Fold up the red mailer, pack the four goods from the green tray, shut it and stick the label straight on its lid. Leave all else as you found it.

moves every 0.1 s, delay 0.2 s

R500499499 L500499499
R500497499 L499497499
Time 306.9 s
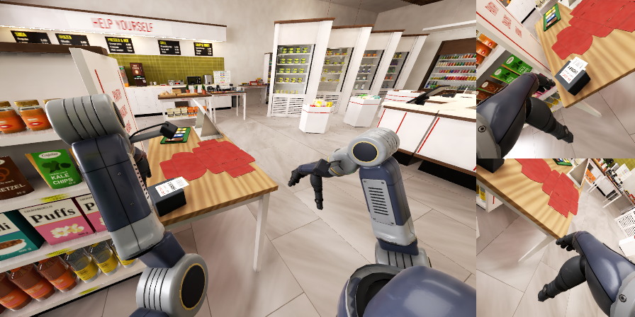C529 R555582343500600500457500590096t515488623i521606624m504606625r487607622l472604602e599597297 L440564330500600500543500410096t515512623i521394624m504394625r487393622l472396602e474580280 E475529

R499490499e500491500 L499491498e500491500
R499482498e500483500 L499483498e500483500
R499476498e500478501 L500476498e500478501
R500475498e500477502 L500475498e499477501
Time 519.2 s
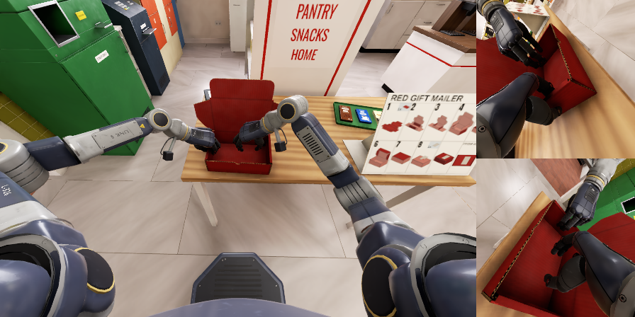C552 R513609352503598521401501510044t515518624i524576625m506579625r490540565l479539559e585595296 L473621355509596527401510497003t513461623i523444624m507442624r490457556l478458551e392558288 E500552

R504473499497513502500t500504500i500496500m500497500r500501500l501500500
R505475499497517502500t499493501i500502500m500500501r500500502l500500502
R506476499497518502500i500501500
R506476500498518502500t500497500i500501500m500501500
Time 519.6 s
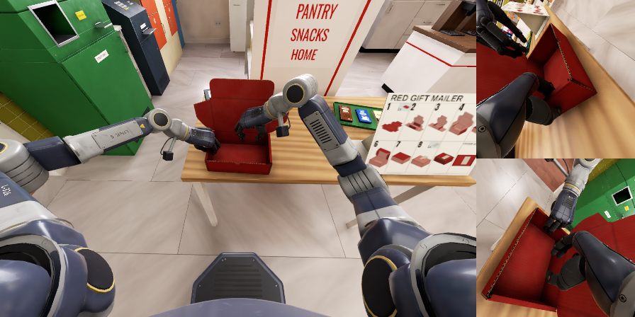C552 R514596351504598517403499526035t515524624i524573625m506575625r490540565l479539559e586589300 L473621355509596527401510497003t513461623i523444624m507442624r490457555l478458551e392558288 E500552

R507476500497518502500t500499500m500499500 L500507498499500500500
R506476500497518503500i500501500m501500500
R506477500497518502500t500505500i500498500m500497500r500500499l500500499e502483507
R506477499497518502500t500502500r499500500l501500500
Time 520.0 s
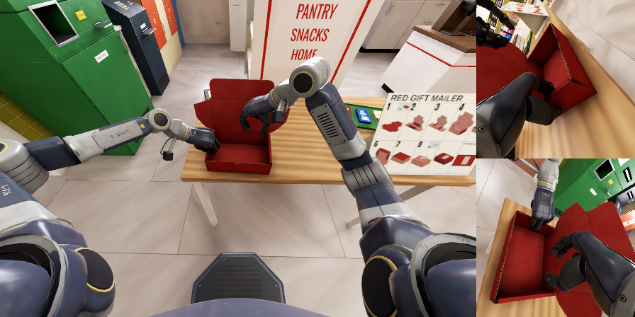C552 R517586351505599512413498549038t515520624i524574625m506574625r490540566l478539560e586586302 L473621355509596528401510497003t513461623i523444624m507442624r490457555l478458551e392558288 E500552

R506476499497518502500t500507499i500496499m500497499r500500499l501500499
R506476499497518502500t500500501i500498500m500498500r500500501l501500500
R505477501497518502500t500504500m500498500r500501500
R503477504497518503500t500498501i500499501m500499501r500500501
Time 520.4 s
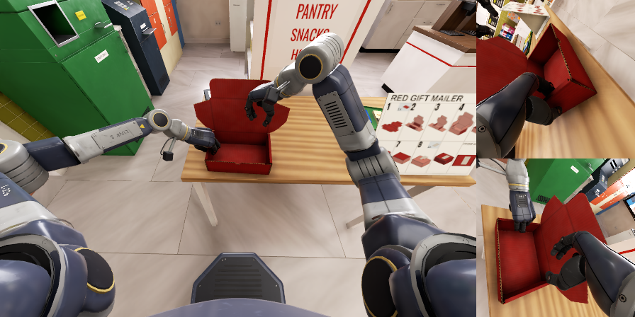C552 R520575351504600506432498574031t515525624i524571625m506571625r490540565l479539559e586576306 L473621355509596528401511497003t513461623i523444624m507442624r490457555l478458551e392558288 E500552

R501478507497517503500t500504499i500499500m500499500r500500499e496476508
R499478510498517503500t500498500r500500501e501469506
R497479514498518503500e497471506
R495480518498518504500
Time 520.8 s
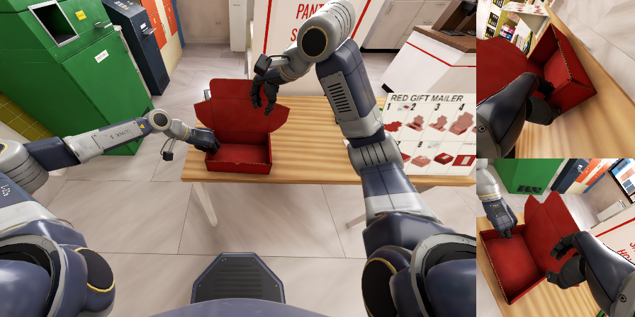C552 R521564353500600501455500589028t515526624i524570625m506570625r490540566l479539559e585565309 L473621355509596528401511497003t513461623i523444624m507442624r490457555l478458551e392558288 E500552

R492481521499518504500m500501500
R490481523499518504500
R490482524499517504500r500500499
R491485522499516504500i500501500
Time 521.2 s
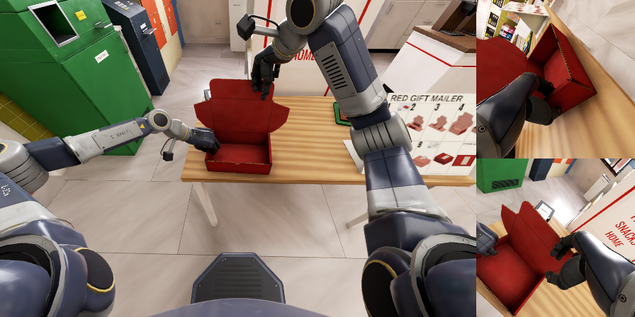C552 R518556361494600499481500598030t515524624i524570625m506570625r490540567l479539559e578555312 L473622355509596528401511497003t513461623i523444624m507442624r490457555l478458551e392558288 E500552

R493493518500513504500i500500501m500499500
R494502514500509503500i500501500m500501500
R496513509500505501500t500505500i500498500m500498500 Li497514494m498517491
R498521505t500501500
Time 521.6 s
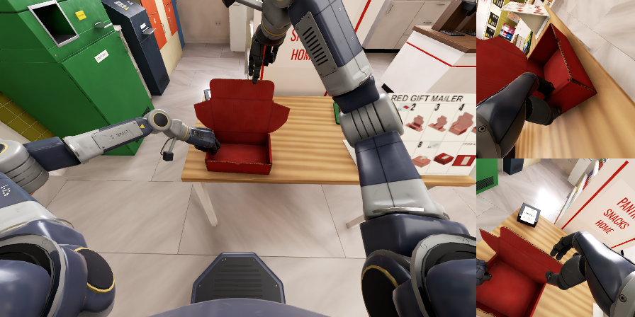C552 R514551370488599499503502600031t515524624i524570626m506570625r490540566l479539559e570550314 L474622355509596528401511497003t513461623i523444624m507442624r490457555l478458551e392558288 E500552

R499525503t500504499i500497499e505516499
R500525502t500499500i500499500e507517498
R499525502e505517498
R499525502t500499501i500500501m500499501e504516498
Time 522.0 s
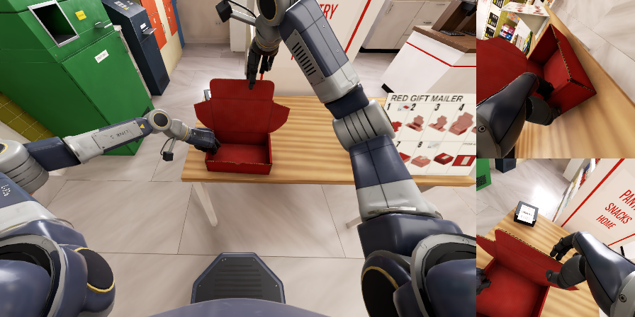C552 R512560373488599499505502600026t515527624i524567625m506568625r490540566l479539559e572557314 L473622355509596527401510497003t512461623i522444624m503442624r490457555l478458551e392558288 E500552

R499526501t500504500i500499500m500498500
R499531502498501501500t501511498i499495499m500495499r500500503l500500498
R498532503t502522493i499489497m499489496r500501504
R500513501t502525490i499488496m499488495r499501498l500500498 Lt507468484m502514493
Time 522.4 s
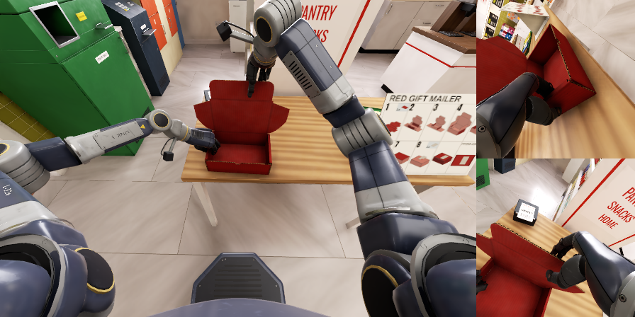C552 R512568374489599500506501600024t515528624i524567625m506567625r490540562l479539559e573562314 L473622356509596527401510497003t512462623i522444624m503442624r490456556l478458551e392559289 E500552

R500512500t502522492m500492497r499501498l500501498
Rt503522490i499494497m500494497r500501498l501501498
R500504501500500501500t503517492i499497499m500497499r500500498
Rt503518492i499496499m500496499l500501498
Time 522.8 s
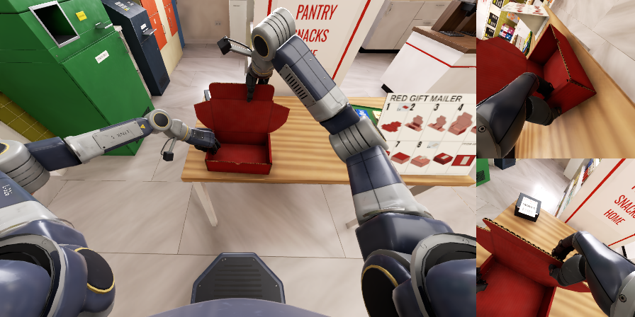C552 R512573374488599499506502600000t515540621i522555621m506555621r490544558l478540555e573564314 L474622355509596528401510498003t512461623i522444624m506442624r489456555l478458551e392558288 E500552

Rt503521490i499494499m500494498l500500498
Rt503522490l500501498
Rt503525489i499492498m499492498
Rt504525488l500501499
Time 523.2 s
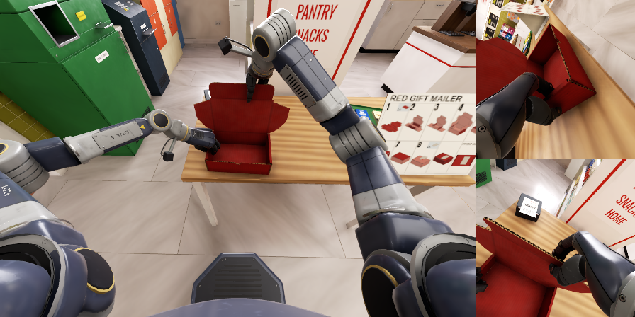C552 R512573374487599499505502600000t515540621i522554622m506554621r490544558l479541552e573564313 L473622355509596528401510497003t512461623i522444624m506442624r489456556l478458551e392558288 E500552

hold
Rt504526487
hold
Ri500493497
Lt508468484i499514494
R500498498503501500500t503520492i500497499m501496498
R500488494508501499500t502515494i500499500m501498499
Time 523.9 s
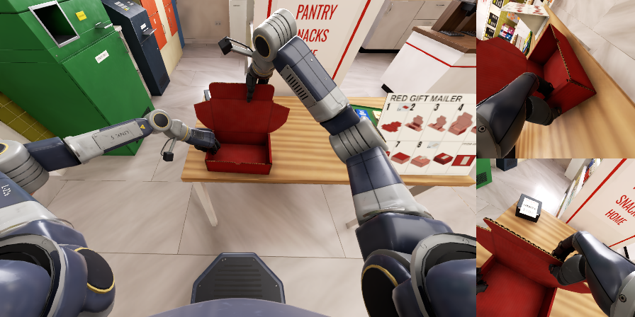C552 R512573374487599499505502600000t515540622i522553622m505553622r490544558l478541551e573564313 L473622355509596528401510497003t512461623i522444624m506442624r489456556l478458551e392558288 E500552

R500478492511501499500t501512496i500501500m501500500
R501472491513501499500t501511496i500502500m500502500
R502475490515501500500t501510497i500502501m500503502 Lt508469484m498516492
R502482489516501500500t500510496i500502501e513500496 Lt507469484m498516493
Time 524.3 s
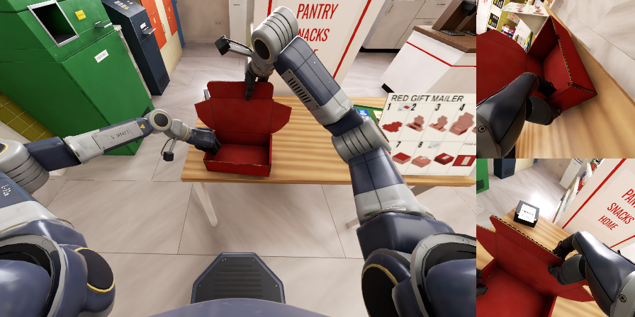C552 R511566371488599512505489599002t517536624i523554622m506553622r490544558l478541551e575563312 L474622354510596528401511498003t512461623i523444624m507441624r489457555l478458551e392558287 E500552

R501490488518501499500t499511496e514503495
R501497487519501499500t499512496i500501500m500501500
R501502487519501499500t499513496
R501505488520501499500t499513496
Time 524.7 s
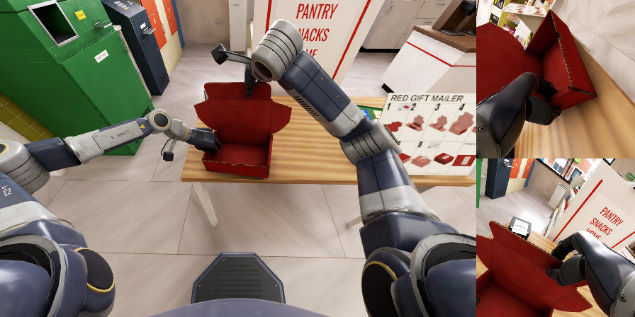C552 R511563367489593536505465593010t517531625i523556623m506556623r490544558l478542551e581566310 L474621354510596527401511498003t511461623i523445624m504441625r489457556l478458551e392558288 E500552

R500508488520500499500i500501500m500501500
R499510489519500499500r500499499
R499512491519501499500t499512497i500501501r500499499e511518489
R498513492519501499500r500499499e510517489
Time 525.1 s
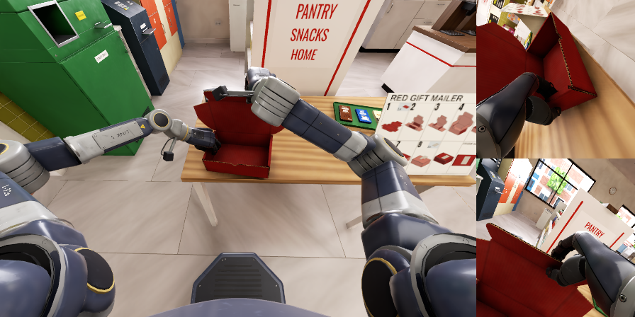C552 R511565363490579560503440580010t517532624i523557623m506557623r489544557l478542551e586574306 L474622355510596527401511498003t511461623i523445624m504441625r489457556l478458551e392558288 E500552

R498514493519500499500
R499515494519500499500t499509498i500499500m500499501
R499516496519501499500
R498517497519501499500i500498500m500499500e507517488
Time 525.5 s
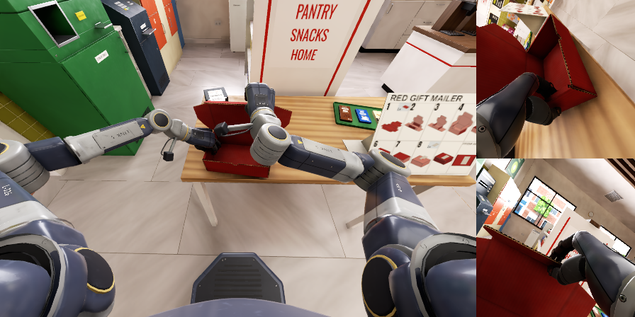C552 R511569360491559580502420560004t516538623i523557624m506557623r489544556l478542551e591582301 L474622355509596528401510498003t511461623i523445624m504441625r489456556l478458551e392558288 E500552

R498517499518500499500t500506498m500498499e505512490
R499517500518500499500i500498499m500497499e503511491
R499518501518500499500i500498499e501510493
R498519503518500499500t502504499e498509496 L499506499
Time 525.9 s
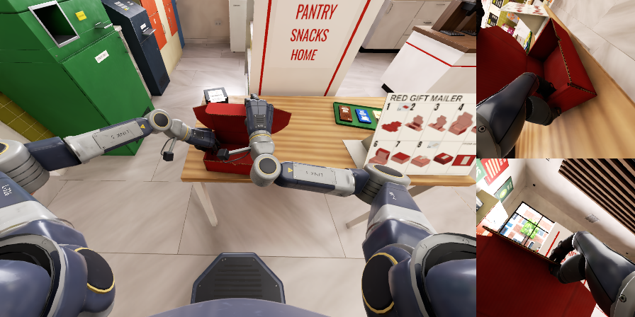C552 R511573360492538592502408538001t515540623i523556625m506557624r489544556l478542551e593587297 L473622355509596528401510498003t511462623i523445624m504442624r489456556l478458551e392558288 E500552

R498520505518500498500e494508499
R498521506518500498500i500497499e492506502
R497520507515499498500t501502500i499495499
R497519507511499498500t500503499i499494498
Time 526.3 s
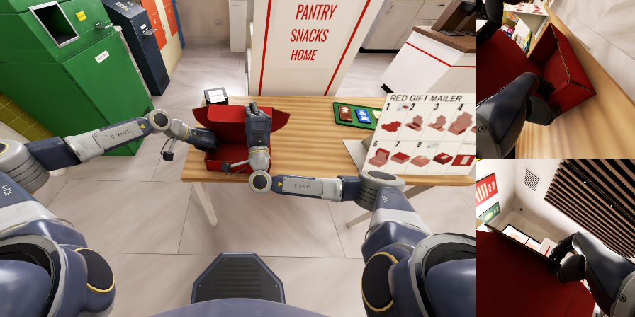C552 R512578361493506600500400506004t516543622i524561625m507562626r490544556l478542551e592591295 L473622356509596528401510497003t511462623i523445624m504442625r489456556l478458551e392558289 E500552

R497515505505500499500t500502499
R497510503498500499500
R498504500492500500500
R498499496487500500500
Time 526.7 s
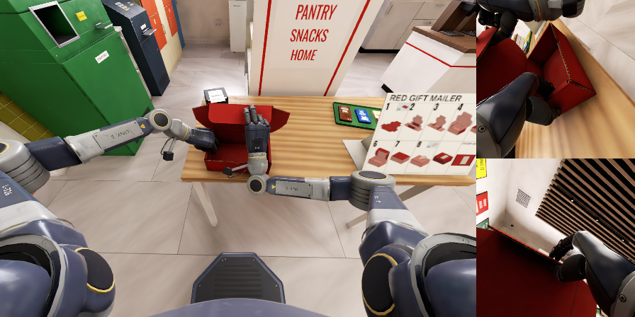C552 R511580361492494599499400494006t516544622i524565626m507567628r490543556l478542551e590592296 L473622356509596528401510497003t511462623i523445624m504442624r489456556l478458551e392558289 E500552

R498496494483501500500i500495499m499494498
R498494494482501500500i500501500m500502500
R499491494482500500500t500499500i500504501m500505501
R499488494482500501500t500497500i500505500m500506500e501496502
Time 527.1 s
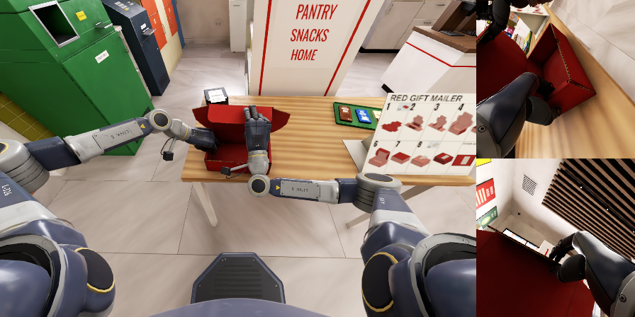C552 R511578358492515599500401515005t516544622i524563626m506565627r490543556l478542551e593592294 L473622355509596528401510497003t512462623i523445624m504442624r489456556l478458551e392558288 E500552

R500486494482501501500t500498500i500501500m500502500e498494506
R500484492483500501500t500498500i500500499m500501500
R501479486484500501500t500490501i499504499m500504499r500499502l500499501
R502472477485500501500t500487502m500501499r500498505l501497503
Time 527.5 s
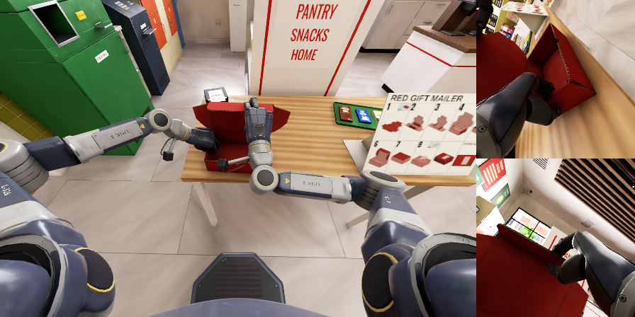C552 R511573355492540591502409541012t516542621i524568626m507570628r490543556l478542551e592591295 L473622355509596528401510497003t512462623i523445624m504442624r489456556l478458551e392558288 E500552

R502476477489500500500t500487502m500499498r500499504l501498505e488490513
R501489488t499492502i500498500r501497504
Rt499495501m500498499r500498504l500500502
Rr500499505l500501503
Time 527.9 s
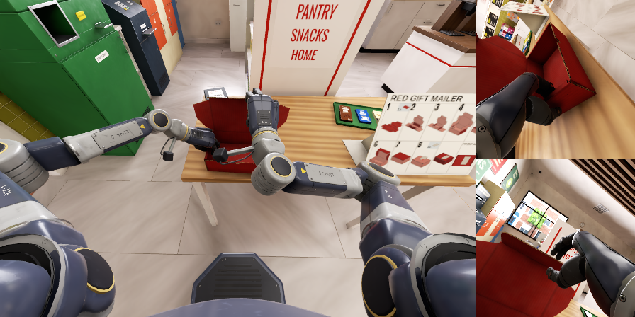C552 R511565347491554584502416555028t515528624i523572626m507570626r490541561l479539555e589588299 L473622355509596528401510497003t512462623i523445624m504442624r489456556l478458551e392558288 E500552

R501500500i500498500l500500504
R508502496495500500500t500496500i500502500m500502500l500500503 Lt503483493i498507497m501507496
R521505489488501499500 Lt500501500i500501500m500501500
R530509484483501498500t500495500i500505500m500504500e517501489 Lt500501500i500499500m500499500
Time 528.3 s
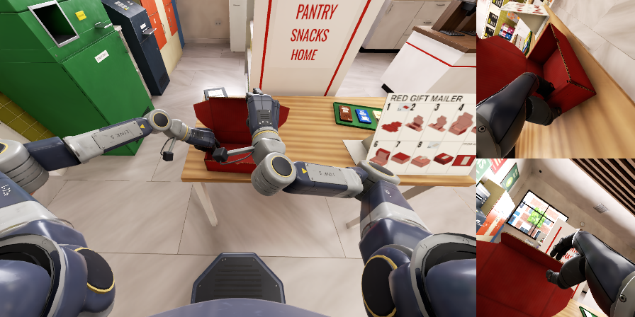C552 R513566346492557582502418557029t515525624i523569626m507570625r490540566l478539559e589588299 L473622355509596528401510497004t511462623i523445624m504442624r489456556l478458551e392558288 E500552

R532511482482500498500e519500487 Lt500501500i501498500m499498500
R529514483482500498500t500495500i500505500m500505500e517502486
R526518484482500498500e514505485 Lt501501500i500497500m500497500
R524522485481500498500t500495500i500504500m500505500e513507484 L499499499t502506500i500494500m500494500r500502503l501501502
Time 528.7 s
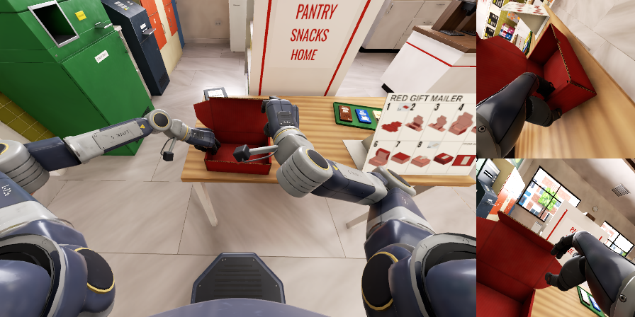C552 R526571338494576565500435576039t515520624i523575626m507574625r490540566l478539559e596589293 L473622355509596528401510497009t511465624i523443624m504440625r489457555l478458551e392558288 E500552

R523525485481501498500i500503500 L499485498t503507500i500495501m502496501r501503505l500501503
R523525485481501498500t500495500i500505500m500505500 L500469499t503507500i500494501m502496501r501502508l500501504
R523525485482500498500 L499459498i500496501r500500505l500500503
R523526485482500498500t500494500i500505500m500505500e511508479 L495461496499499498500t501504500i500494500m501495500r500500502l500500503
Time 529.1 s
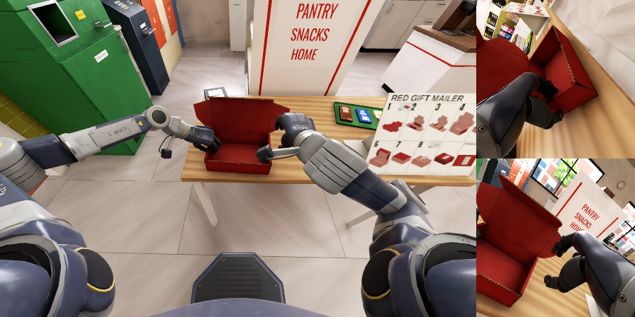C552 R537582331497591540499460591049t515515624i523579626m507580626r490540566l478539559e602592285 L473615354509596527401510497021t514472624i523437625m505435625r490459561l478459554e392554287 E500552

R523526485481500498500e517499479 L490469494499498497500r500500502l501502503
R522526486481500498500t501495500i500505500m500505500e523490478 L484477493498497495500t500505501i500494500m500495500r500500502l501502503
R522527486482501498500e525484477 L480482491498497494500r500500502l501501503
R517520489486501498500e519486483 L478485490498497493500t500505500i500495500m500495500r500500502
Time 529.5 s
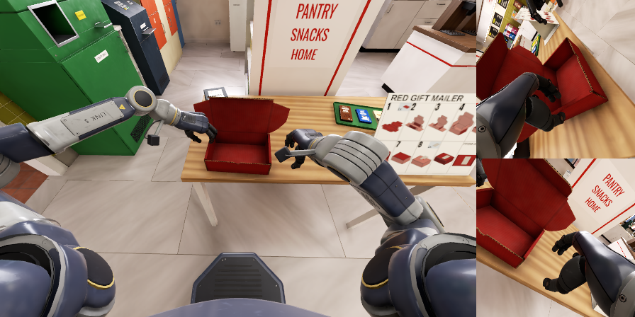C552 R547595324499599513498487599061t515509624i523585626m507585626r490540566l478539559e609593275 L469601352513596525401515494031t515476624i523430625m506430625r490459564l478461558e388548282 E500552

R508509494t500499500e508493493 L478485490498496493500
L478485490497496493500t500505500i500495500m500495500
R500500499500500500500 L478486490497497493500
R500499500 L478486490498497493500t500506500i500495500m500495500
